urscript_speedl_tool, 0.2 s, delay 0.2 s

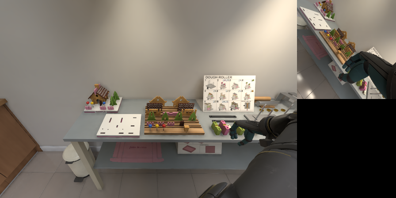R 333 374 288, 0 100 0, -19 0 98, 16, tips 13 25 105, 18 54 105, 3 53 105. Base. Head -11 33. Camera 1498, 0 55 83, 100 0 0

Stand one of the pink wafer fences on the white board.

speedl(in_tool([0.003, 0.001, 0.000, 0.00, 0.00, 0.00]), a=5)
rq_move(204)
set_thumb([0.000, 0.000, 0.000])
set_index([0.000, 0.000, 0.000])
set_middle([0.000, 0.000, 0.000])
set_base([0.181, 0.205, -0.29])
set_head([0.00, 0.00])
